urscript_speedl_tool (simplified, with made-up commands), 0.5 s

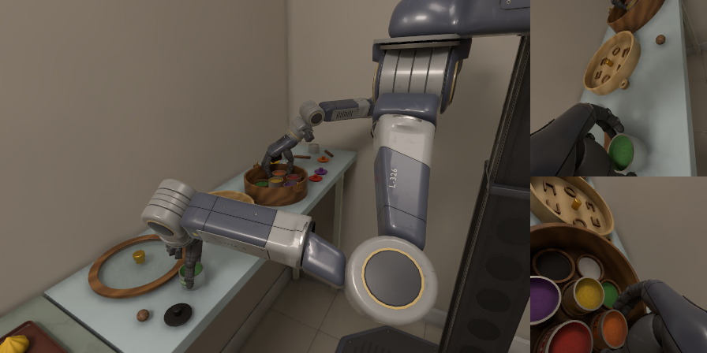R 29 402 978, -1 99 15, -100 0 -6, 54, tips 15 11 125, 24 80 125, 6 79 126, -10 42 56, -22 42 51. L -176 413 492, -14 99 -1, 12 0 -99, 56, tips 15 -10 125, 24 -82 126, 6 -81 126, -10 -40 66, -22 -39 59. Base. Camera 448, -2 39 92, 100 5 0

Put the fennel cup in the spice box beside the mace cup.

right: speedl(in_tool([-0.070, -0.033, -0.108, 0.00, 0.00, 0.02]), a=5)
right: rq_move(59)
right: set_thumb([0.000, -0.008, 0.000])
right: set_index([0.000, 0.012, 0.000])
right: set_middle([0.000, 0.011, 0.000])
right: set_ring([0.000, 0.001, 0.016])
right: set_little([0.000, -0.003, 0.010])
left: speedl(in_tool([-0.001, 0.001, 0.002, 0.00, 0.00, 0.00]), a=5)
left: rq_move(169)
left: set_thumb([0.000, -0.009, 0.000])
left: set_index([0.000, 0.012, 0.000])
left: set_middle([0.000, 0.013, 0.000])
left: set_ring([0.000, 0.000, 0.000])
left: set_little([0.000, 0.000, 0.000])
set_base([0.000, 0.000, 0.000])
